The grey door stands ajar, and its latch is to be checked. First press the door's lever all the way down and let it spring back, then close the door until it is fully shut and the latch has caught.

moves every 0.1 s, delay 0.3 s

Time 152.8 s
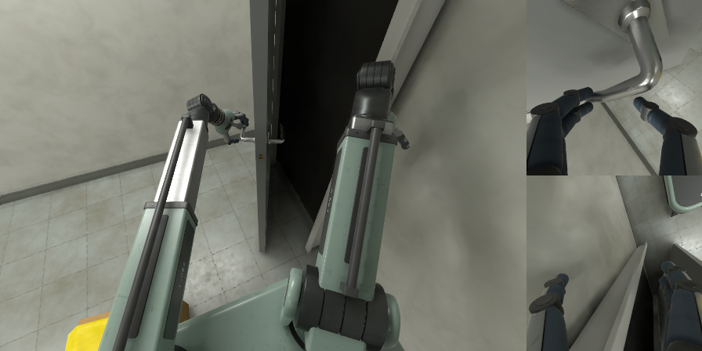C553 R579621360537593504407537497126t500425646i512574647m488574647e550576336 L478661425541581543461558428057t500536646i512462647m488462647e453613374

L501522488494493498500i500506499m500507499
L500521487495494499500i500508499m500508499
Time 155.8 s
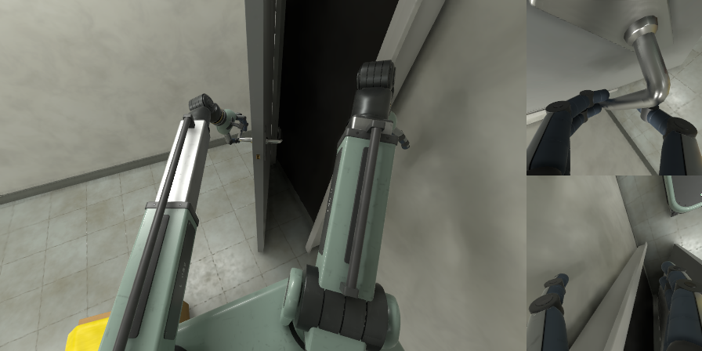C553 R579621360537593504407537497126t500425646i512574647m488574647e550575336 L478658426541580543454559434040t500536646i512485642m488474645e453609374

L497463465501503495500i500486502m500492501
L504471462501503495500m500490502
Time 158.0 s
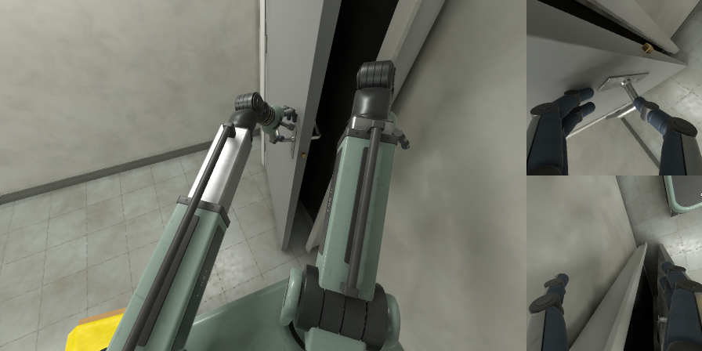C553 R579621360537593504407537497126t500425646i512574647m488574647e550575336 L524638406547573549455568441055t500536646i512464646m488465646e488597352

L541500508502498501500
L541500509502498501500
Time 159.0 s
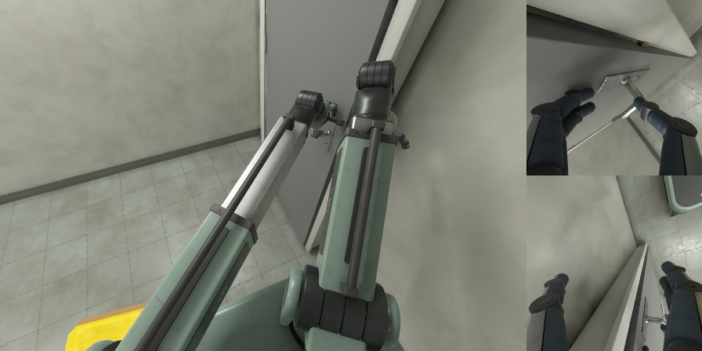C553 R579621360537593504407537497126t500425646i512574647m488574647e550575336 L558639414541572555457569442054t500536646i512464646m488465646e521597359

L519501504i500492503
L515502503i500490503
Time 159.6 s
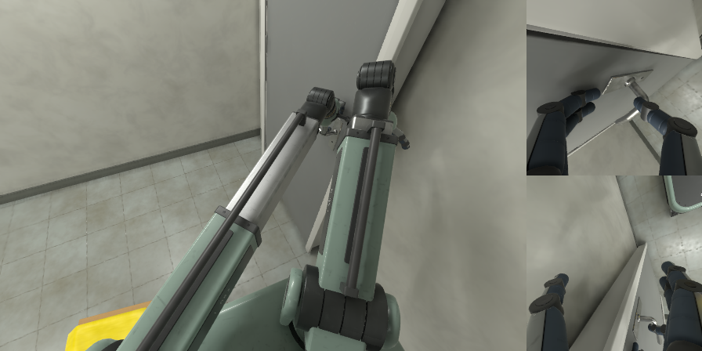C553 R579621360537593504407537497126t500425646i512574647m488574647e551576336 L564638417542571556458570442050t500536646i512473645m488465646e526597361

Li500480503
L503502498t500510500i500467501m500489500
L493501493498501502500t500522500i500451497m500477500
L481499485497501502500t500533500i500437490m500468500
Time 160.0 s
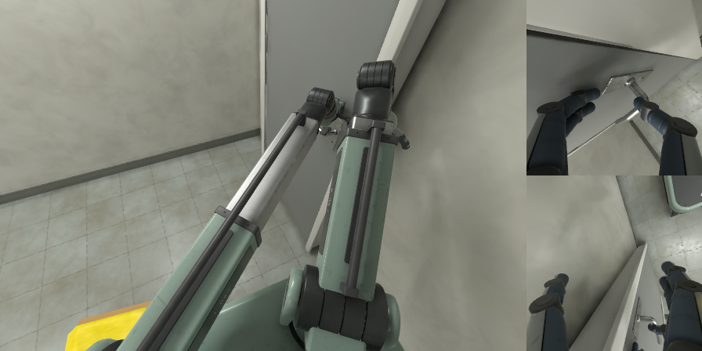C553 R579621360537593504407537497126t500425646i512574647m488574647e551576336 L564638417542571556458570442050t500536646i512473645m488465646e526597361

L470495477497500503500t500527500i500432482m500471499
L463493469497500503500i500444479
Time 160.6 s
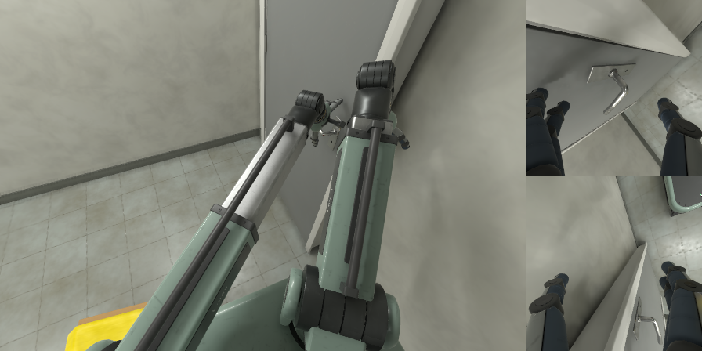C553 R579621360537593504407537497126t500425646i512574647m488574647e550575336 L551637406539575553455566440126t500574646i512400631m488426646e515595352

L469492457497500502500i500516508
L476493464
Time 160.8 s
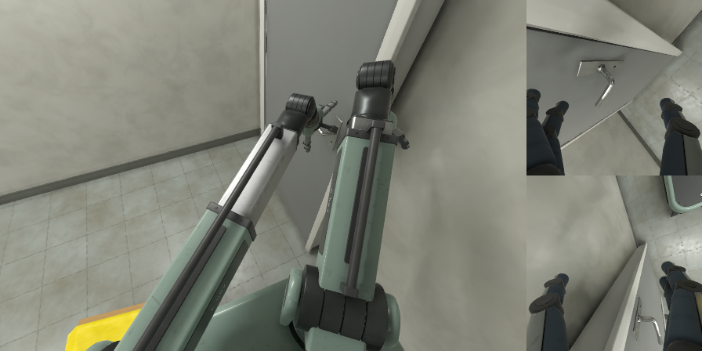C553 R578621360537593504407537496126t500425646i512574647m488574647e550575336 L543636398538576552454565439126t500576645i512410638m488426646e508593344

L483495473498500501500
L489497482i500501501
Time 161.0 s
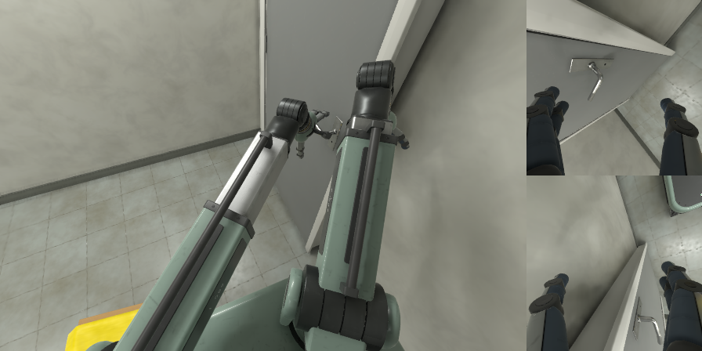C553 R579621360537593504407537496126t500425646i512574647m488574647e550575336 L538635390538577551454563438126t500576645i512423645m488426646e504592337

hold
R499499500
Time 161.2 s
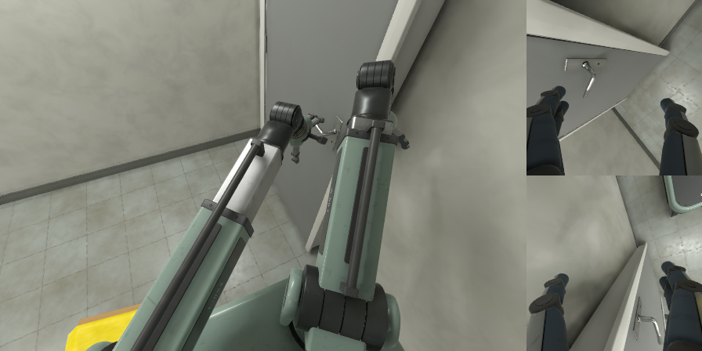C553 R579621360537593504407537497126t500425646i512574647m488574647e550575336 L534634385537578550453562437126t500575645i512426646m488426646e501591332

hold
hold
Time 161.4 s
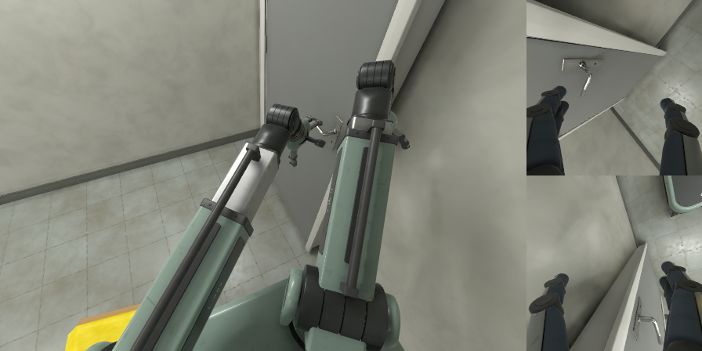C553 R579621360537593504407537497126t500425646i512574647m488574647e550576336 L533634382537579550453562437126t500575645i512425646m488426646e500591330

hold
hold
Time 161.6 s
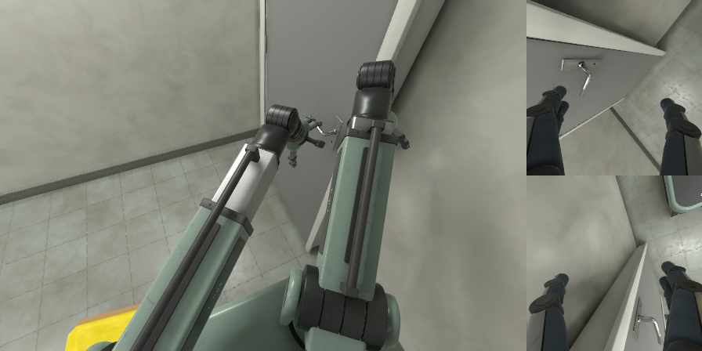C553 R579621360537593504407537497126t500425646i512574647m488574647e550575336 L533634382537579549453562437126t500575645i512426647m488426646e500591330

hold
L499499500
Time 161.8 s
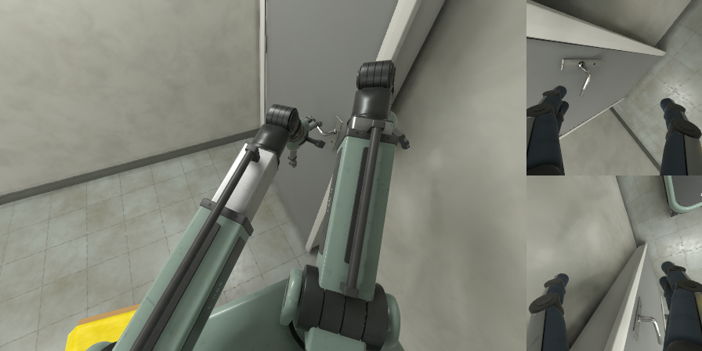C553 R579621360537593504407537497126t500425646i512574647m488574647e550575336 L533634382537579549453562437126t500575645i512426647m488426646e500591330

hold
hold
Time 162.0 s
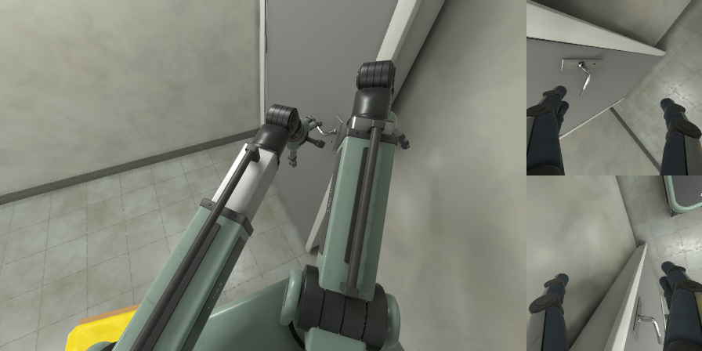C553 R579621360537593504407537497126t500425646i512574647m488574647e550575336 L533634382537579549453562437126t500575645i512426647m488426646e500591330

hold
hold
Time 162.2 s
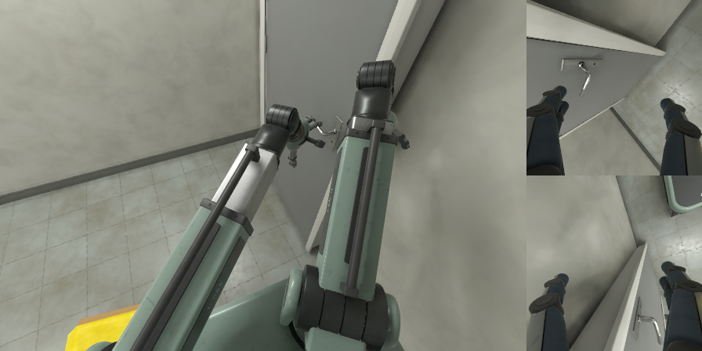C553 R579621360537593504407537497126t500425646i512574647m488574647e550575336 L533634382537579549453562437126t500575645i512426647m488426646e500591330

done
